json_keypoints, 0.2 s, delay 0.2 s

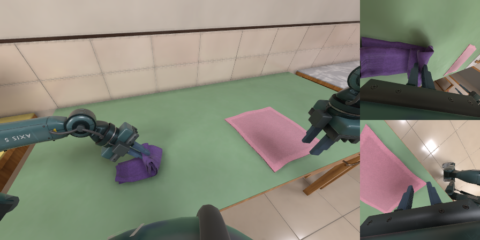R 441 -315 954, -1 -1 -100, -100 -1 1, 34. L 374 188 875, 21 -59 -78, 55 -59 59, 10. Base. Camera 113 15 1272, 75 14 -65, 18 -98 0
{"right": {"points": [441.2, -314.6, 1074.1, 467.6, -315.0, 954.0, 413.4, -315.8, 954.3]}, "left": {"points": [348.6, 257.8, 968.8, 382.4, 178.7, 883.8, 366.1, 196.3, 866.1]}, "base": [0.0, 0.0, 0.000]}

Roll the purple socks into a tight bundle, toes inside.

{"right": {"points": [441.5, -314.5, 1074.0, 467.9, -315.0, 953.8, 413.7, -315.7, 954.1]}, "left": {"points": [343.1, 272.1, 959.2, 384.1, 185.2, 884.1, 359.5, 207.7, 857.0]}}
